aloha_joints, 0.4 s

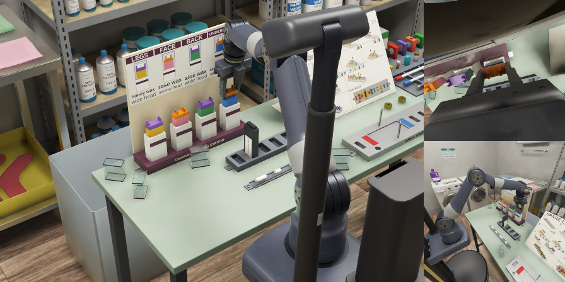R joints 16 48 54 3 68 -16, 652 -156 171, 18 -1 -98, -1 -100 0, 47. Torso joints 510. Base. Camera -764 875 1245, 67 -45 -59, -57 -82 -2
[0.273, 0.837, 0.944, 0.046, 1.188, -0.278, 0.43, 0.510, 0.000, 0.000, 0.000]

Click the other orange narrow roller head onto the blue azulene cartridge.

[0.274, 0.847, 0.961, 0.047, 1.162, -0.280, 0.36, 0.510, 0.000, 0.000, 0.000]
